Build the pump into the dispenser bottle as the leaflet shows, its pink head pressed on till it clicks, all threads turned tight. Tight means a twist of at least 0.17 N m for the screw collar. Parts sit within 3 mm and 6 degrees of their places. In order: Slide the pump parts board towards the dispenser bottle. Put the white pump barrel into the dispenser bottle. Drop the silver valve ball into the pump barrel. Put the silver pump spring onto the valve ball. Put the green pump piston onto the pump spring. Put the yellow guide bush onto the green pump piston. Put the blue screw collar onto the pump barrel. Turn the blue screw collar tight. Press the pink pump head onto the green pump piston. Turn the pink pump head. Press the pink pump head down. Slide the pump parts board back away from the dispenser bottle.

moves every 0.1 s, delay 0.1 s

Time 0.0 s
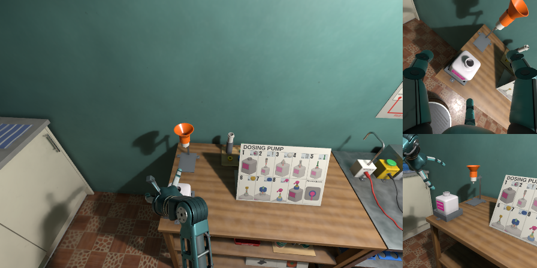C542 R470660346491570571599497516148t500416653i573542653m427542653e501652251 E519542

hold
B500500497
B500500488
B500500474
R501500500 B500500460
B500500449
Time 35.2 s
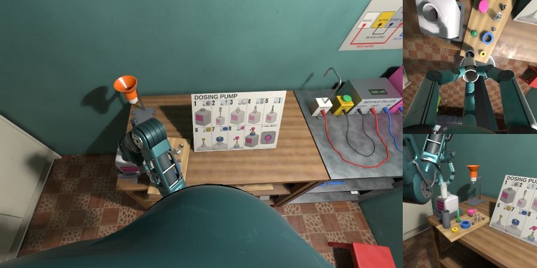C558 R450652318498600503595502469026t500481652i519511652m481511652e489643268 E508558

R469471525512500510500
R464477529511500509500
R462482531504500503500
R463484531496500496500
R466486530490500493500
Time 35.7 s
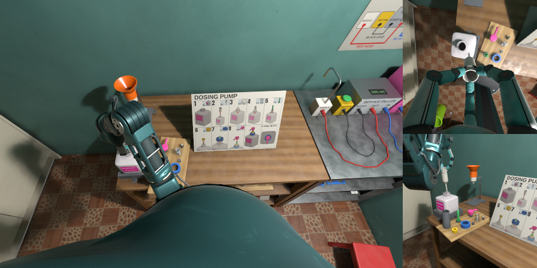C558 R433639332488598516594517470026t500481652i519511652m481511652e481638279 E508558

R470489526489500492500
R476494519491500493500
R484499513494500495500
R492503507497500497500
R497506503
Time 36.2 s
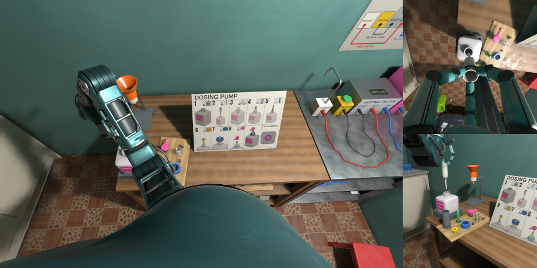C558 R421636342500600500595500469026t500481652i519511652m481511652e467622295 E508558

R499505501
hold
hold
Rt500511495i484492492m517491491
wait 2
R499509499
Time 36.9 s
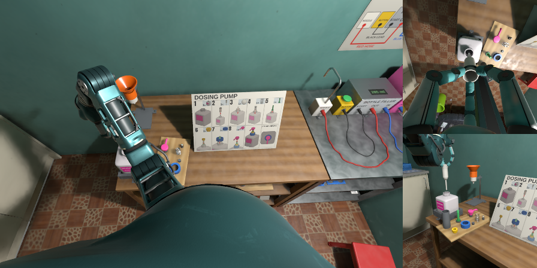C558 R421638343501600501595500469026t500481652i519511652m481511652e466622295 E508558

R499519499500500499500
R499529498500500498500
R499533499
R499533499
R500530500
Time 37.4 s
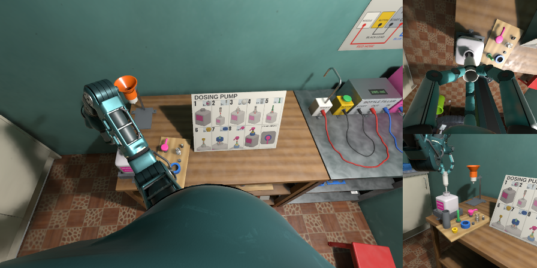C558 R420650342502600500595498469026t500481652i519511652m481511652e468626291 E508558

R500524500
R501520500
R500518500i484492491m517491491
R500519500i484492491m517491491
R500522500i484492492m517491491
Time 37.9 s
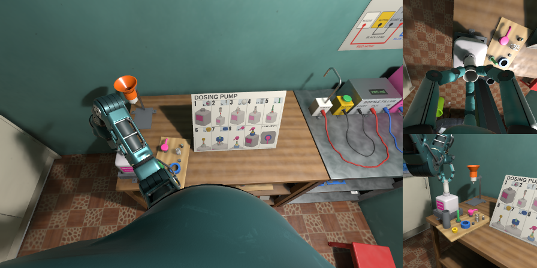C558 R420662342502600500595498469026t500481652i519511652m481511652e471630287 E508558

R500524500
R501525500i484492492m517491491
R500524500i484492492m517491491
R500519500i484492492m517491491
R500513499i484492492m517491491
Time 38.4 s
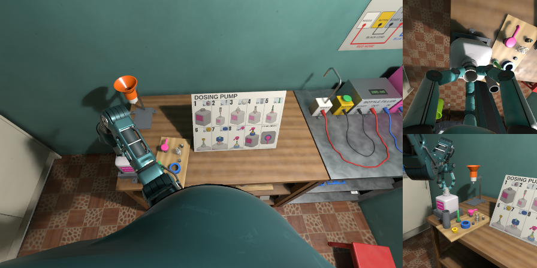C558 R420674342502600500595498469026t500481652i519511652m481511652e472632285 E508558

R500507500i483492492m517491491
Ri483492492m517491491
Ri483492492m517491491
Ri483492492m517491491
Rt500509497i487494494m513493494
Rt500503499i496498498m505498498
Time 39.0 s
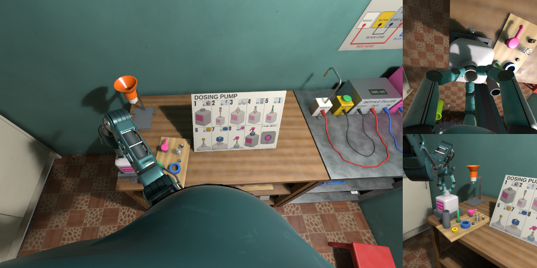C558 R420676342502600501595498469026t500481652i519511652m481511652e473633284 E508558

Rt500499500i501500500m499500500
Ri501501500m499501500
Rt500498500i502501500m498501500
Rt500498500i502501500m498501500
Rt500496500i503502500m497502500
Rt500496500i502501500
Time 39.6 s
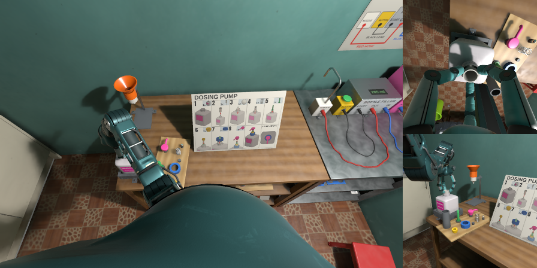C558 R420676342502600501595498469032t500477653i522513652m479512653e473633284 E508558

hold
Rt500498500
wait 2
R501491500502500501500t500505500i496498500m504497500
R503483500505499503500
R509483501509499506500t500505500i496498500m505497500
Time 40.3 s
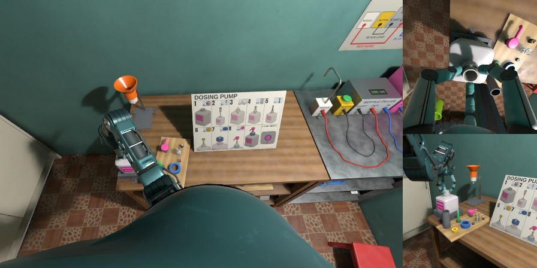C558 R420675342502600501595499469036t500474653i523513652m477513653e473633283 E508558

R517490503512498508500t500503500i496498500
R526499506514498509500t500503499i497498499m504498499
R532506508515498509500t500507497i492495496m509495496
R535511509515499509500t500501500i499500500m502499500
R536512510515499509500t500503499i496498499m504497498
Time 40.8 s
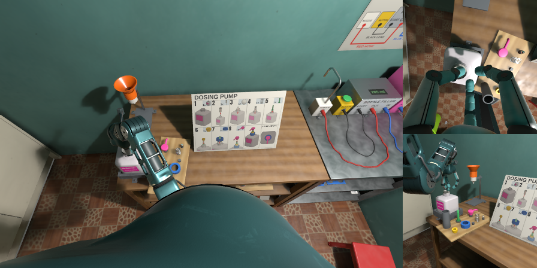C558 R429671345488597522595518474020t500482651i516509651m485509651e484641274 E508558

R538514511512498506500t500497502i503502503m496502502
R541516512509498501500
R544518514506498497500i502501501
R545520515504498494500t500499500
R545520515501499493500
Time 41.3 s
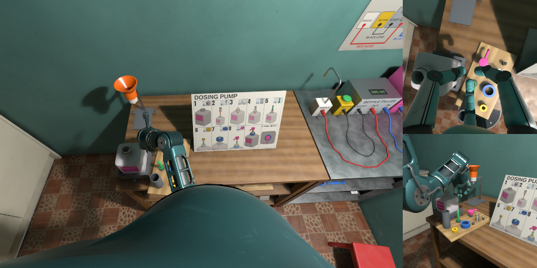C558 R449678351480590540594529481022t500481653i517510653m484509652e495645263 E508558

R544520514498499493500
R541519514497499493500
R536518512497499494500
R528516509498499495500
R520515506499499496500
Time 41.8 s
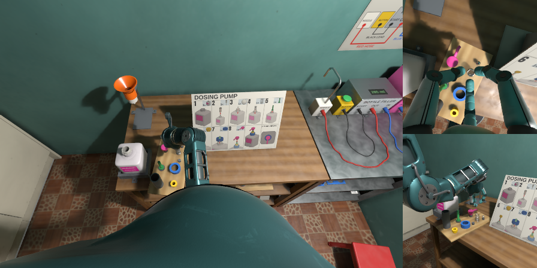C558 R471688358489592538597518483022t500480652i517510652m483510652e499644268 E508558

R511512504
R505509502
R501505500
R500502500
hold
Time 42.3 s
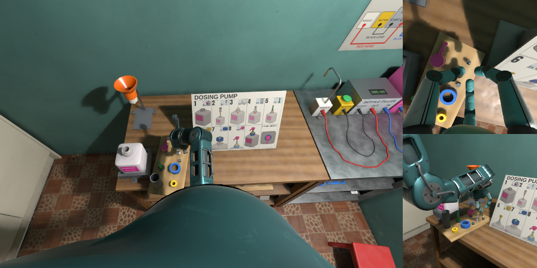C558 R477694360492593537598515484022t500480652i517510652m483510652e500643270 E508558

hold
hold
R499503502496499499500
R499507505492499498500
R498510509488498497500
R497513510485497496500
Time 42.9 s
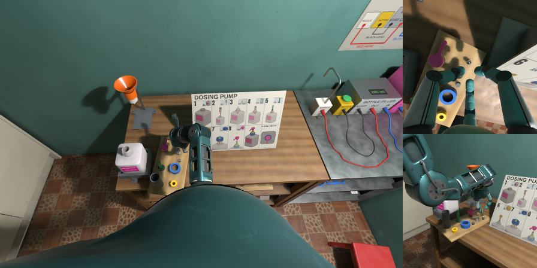C558 R476696361494595530598512484022t500480652i517510652m483510652e500642274 E508558

R496513511484497496500
R497513510485497496500
R498510508487498497500
R498509506490498498500
R499509504493499498500
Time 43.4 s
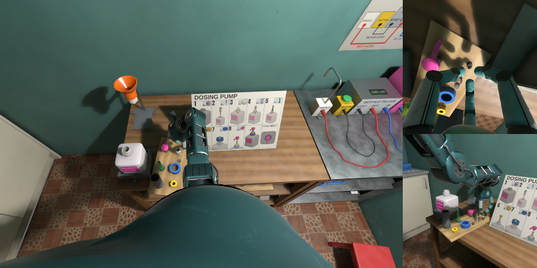C558 R475703365499600505599502487022t500480652i517510652m483510652e498632294 E508558

R499510503496499499500
R499511502
R500513501
R500513500
R500510500
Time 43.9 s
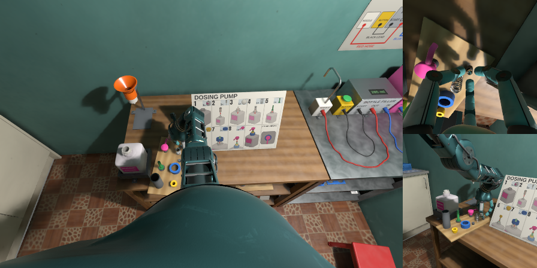C558 R475708366500600500599500488022t500480652i517510652m483510652e497624304 E508558

hold
R500502500
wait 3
Rt500505500i496498500m504498500
hold
Rt500505500i496498500m504497500
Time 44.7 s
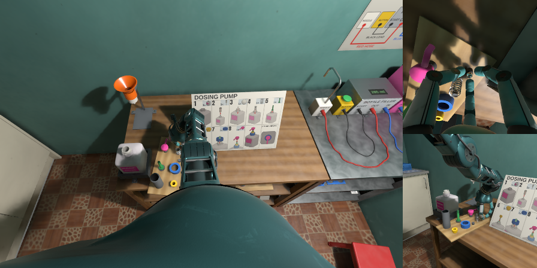C558 R475711366500600500599500488021t500481652i516509652m484509653e496622306 E508558

Rt500505500i496498500m505497500
Rt500505500i496498500
Rt500500499i496498500
Rt500503498i497498498m504498497
Rt500506497i493496496m508495495
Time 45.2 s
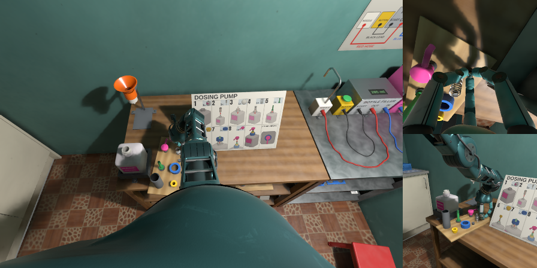C558 R475710366500600500599500488010t500487653i512507653m488507653e496622306 E508558

Rt500508497i492495495m509495495
Rt500507497
Rt500506497
hold
hold
hold
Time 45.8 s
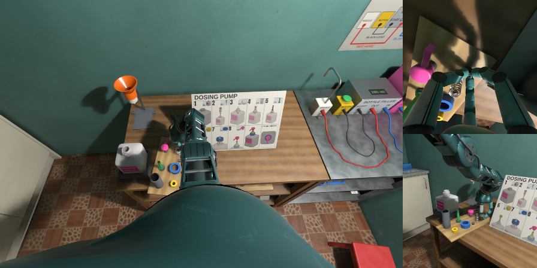C558 R475711366500600500599500488008t500488652i511506652m489506652e496622306 E508558

R500490500501500500500
R499480500503500501500
R495474497507500503500
R490474493511500505500
R482474489515500506500
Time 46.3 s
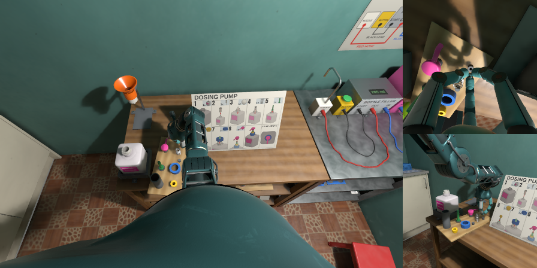C558 R473703366497600507599504488008t500488652i511506652m489506652e497629298 E508558

R473475485517500507500
R466476482518500507500
R463476481519500508500
R461475481515500508500
R459473481509499507500
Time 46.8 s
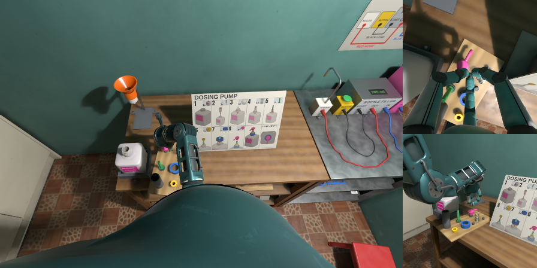C558 R458690359486592536598518492008t500488652i511506652m489506652e496642274 E508558

R456473481503499506500
R455474481498499505500
R457476482493499501500
R460478484487499495500
R464481486484500492500
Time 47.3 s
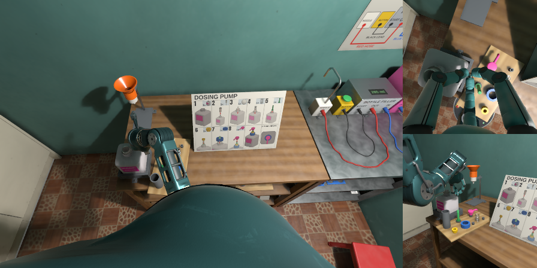C558 R436677349480592534597524493008t500488652i511506652m489506652e491644268 E508558

R467482488483500492500
R472487489485500493500
R478492492488500494500
R486499494492500495500
R492504496
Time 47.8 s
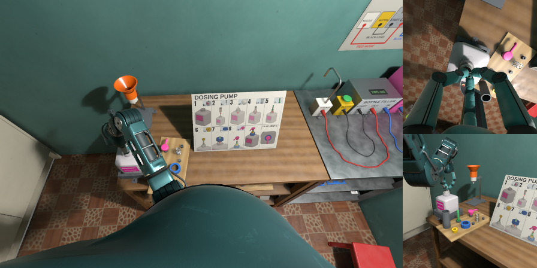C558 R422671343493599510599509488008t500488652i511506652m489506652e478636281 E508558

R496506498
hold
hold
Rm507495496
Rt500503499i496498498m504498498
Rt500499500i501500500m499500500
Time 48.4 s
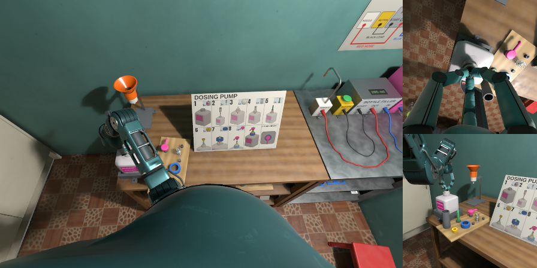C558 R420672342494599508599507488008t500488652i511506652m489506652e476635282 E508558

hold
Rt500498500i501501500m499501500
Rt500498500i502501500m498501500
Rt500498500i502501500m498501500
Rt500498500m498501500
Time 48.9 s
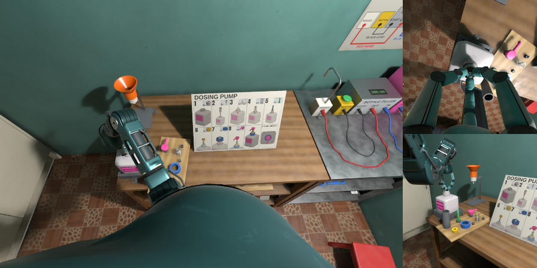C558 R421672342494599508599507488013t500485652i513507653m487507653e476635282 E508558

Ri501501500
hold
hold
R503492500503500502500t500497500i503502500m497502500
R508486500507499504500t500492500i507504500m493504500
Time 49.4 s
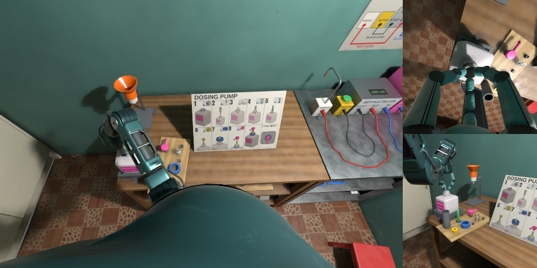C558 R421672342494599508599507488017t500483653i515508653m486508653e476635282 E508558

R522491502511499507500
R536501504513500508500
R547511506514500508500
R550515507513500507500
R550519508509500502500
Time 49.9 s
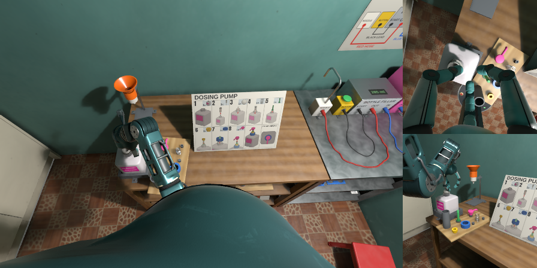C558 R433670344483595527598520492032t500475653i521512653m479512653e488642272 E508558

R549520508504501497500
R548521508501501494500
R547521508500501494500
R543521508501500495500
R538520506501500496500
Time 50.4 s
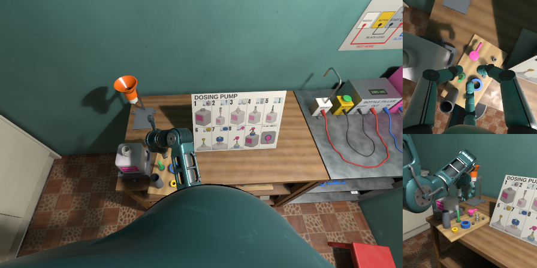C558 R458680348485593535598518493033t500475653i521512653m479512653e497645264 E508558

R530517505501500497500
R522516503501501497500
R512513502
R505510501
R502505501
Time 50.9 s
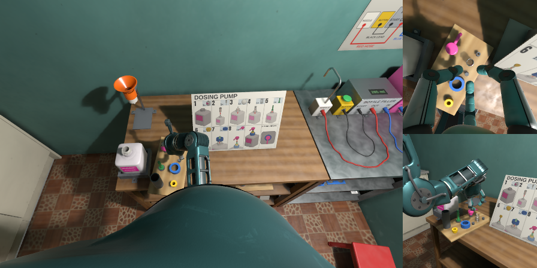C558 R472689350490593536599514492033t500475653i521512653m479512653e500645263 E508558

hold
hold
hold
hold
R499503502496500499500
R498506505492500498500
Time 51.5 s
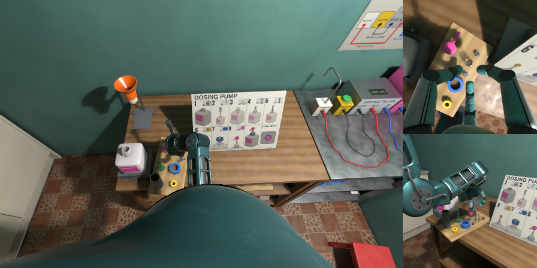C558 R473690351490593536599513492033t500475653i521512653m479512653e500645263 E508558

R497510509488500497500
R497513511485500496500
R496513511485500496500
R497512510485500496500
R498510507487500496500
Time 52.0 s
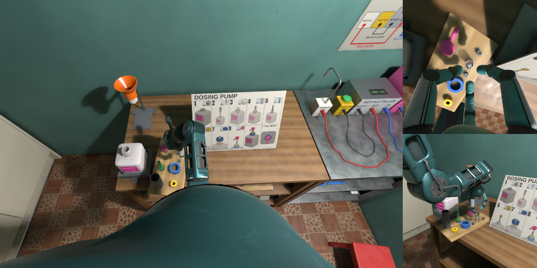C558 R472696354495599516599506490033t500475653i521512653m479512653e498641277 E508558

R499508506490500497500
R499509504494500498500
R499510503496500499500
R499512502
R499513501
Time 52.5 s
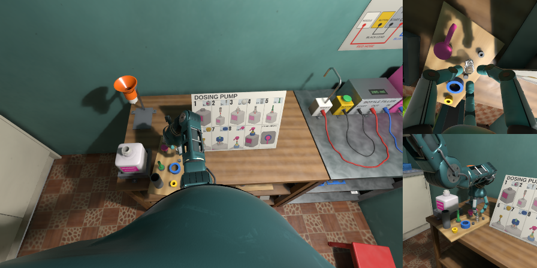C558 R471701357500600500599500490033t500475653i521512653m479512653e496634290 E508558

R500512500
R500509500
R500505500
R500502500
hold
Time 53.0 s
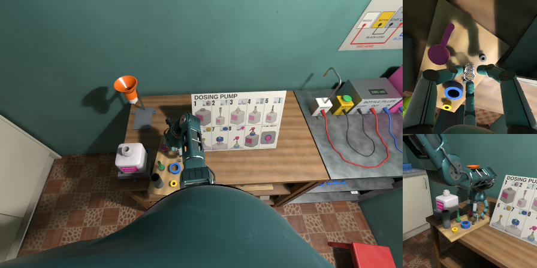C558 R471706357500600500599500490033t500475653i521512653m479512653e496633291 E508558

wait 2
Rt500505500i495497500m505497500
hold
Rt500505500i495497500m505497500
Rt500505500i495497500m505497500
Rt500505500i495497500m505497500
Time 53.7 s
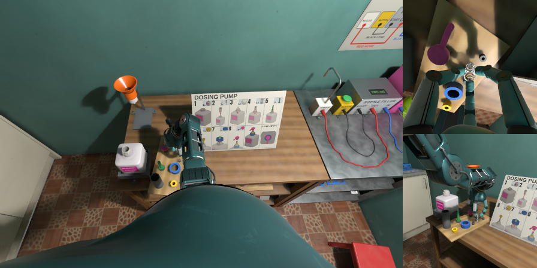C558 R471706357500600500599500490023t500480653i517510653m483510653e496633291 E508558

Rt500502499i498499498m503498498
Rt500504497i494496496m507496496
Rt500508496i490494494m511494494
Rt500509496i488493494m511493494
hold
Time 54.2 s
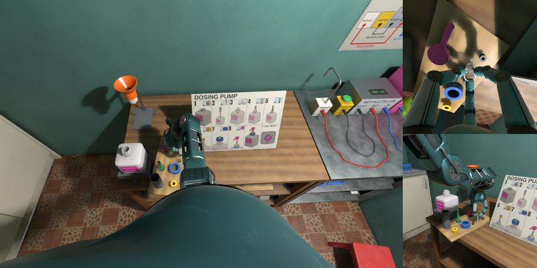C558 R471706357500600500599500490019t500482652i515509652m485509653e496633291 E508558

hold
R500490500
R500480500501500501500
R498469499505500502500
R494464497509500504500
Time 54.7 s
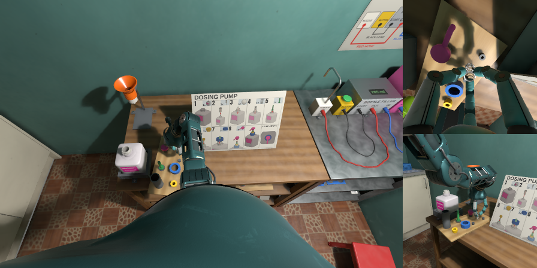C558 R471703357500600500599500490018t500482652i515509652m485509652e496634290 E508558

R485464493513500506500
R476467490516500507500
R467470488517500508500
R462471487516500508500
R459472487512499507500
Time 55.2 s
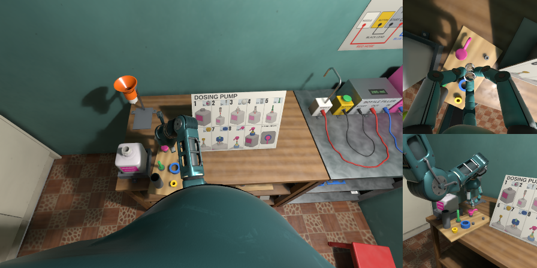C558 R462685354490597523599513491018t500482652i515509652m485509652e496642275 E508558

R458473487508499506500
R457473488504499506500
R458474488499500505500
R462477490493500499500
R468481492488500494500
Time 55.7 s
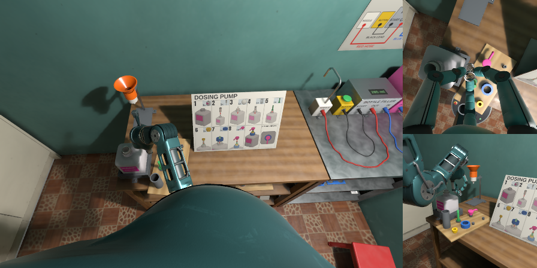C558 R440671348480592535597524494018t500482652i515509652m485509652e492643269 E508558

R471484494485499491500
R473485494484500491500
R475487495485500491500
R478490495487500492500
R484494496490500494500i490494495
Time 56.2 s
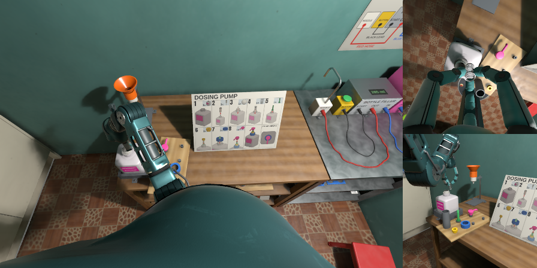C558 R426663344493599511599508490018t500482652i515509652m485509652e478634283 E508558

R489499497493500496500
R494503498496500498500
R497506499
hold
R500502500
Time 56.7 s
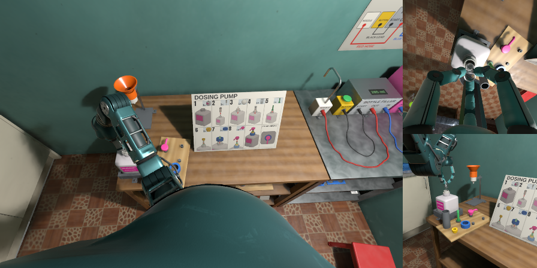C558 R420663342500600500599500490018t500482652i515509652m485509652e472629289 E508558

hold
hold
hold
R500503501499500501500
R501507501497500501500
R501510500
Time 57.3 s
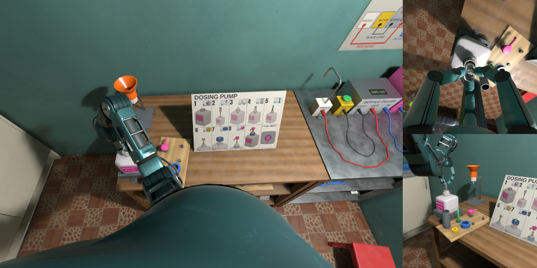C558 R420665342499600499599501490018t500482652i515509652m485509652e472629289 E508558

R501512500
R500513500
R500513500
R500512499
R500510499
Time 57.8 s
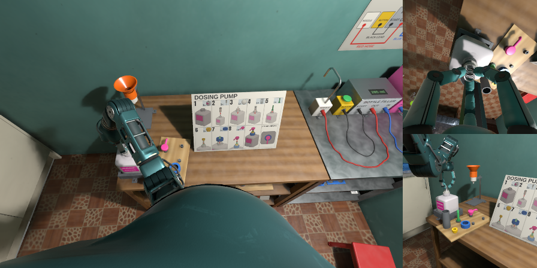C558 R421671342499600497599501490018t500482652i515509652m485509652e473630288 E508558

R500506500
hold
hold
hold
Rt500504498i495497498m506496497
Rt500501500i499500500m501500500
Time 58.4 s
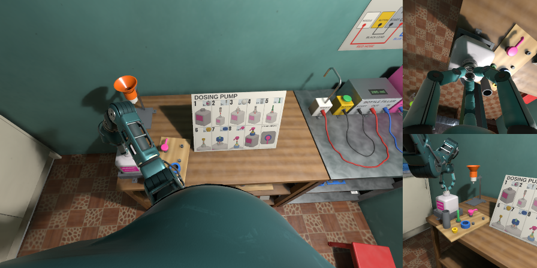C558 R420673342499600497599501490018t500482652i515509652m485509652e473630288 E508558

Rt500499500i501500500m499500500
Rt500498500i501501500m499501500
Rt500498499i502501499m498501499
Rt500497500m498501500
Ri502501500m497502500
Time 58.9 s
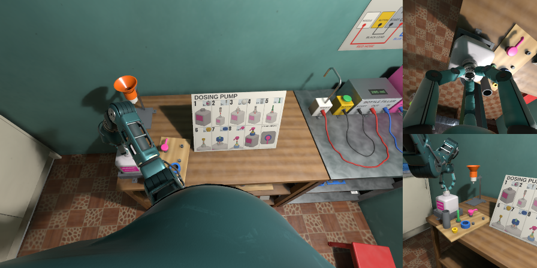C558 R420673342499600497599501490023t500480652i517510652m483510652e473630288 E508558

Ri502501500
hold
Ri501501500
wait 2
R504491498503500502500t500501500i499500500m502499499
R510485496508500505500t500504498i495497498m506497497
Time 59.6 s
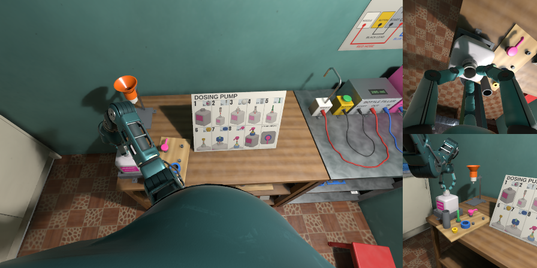C558 R421673342499600498599501490028t500478652i519511652m480511653e473630288 E508558

R525492491512500507500t500502500i499499500m502499500
R540505486514501508500t500501500i499499500m501499500
R550514482514501508500t500504499i496498498m504498498
R551518482513501507500t500501500i500500501m501500500
R547520484511501505500t500503499i496498499m504498499
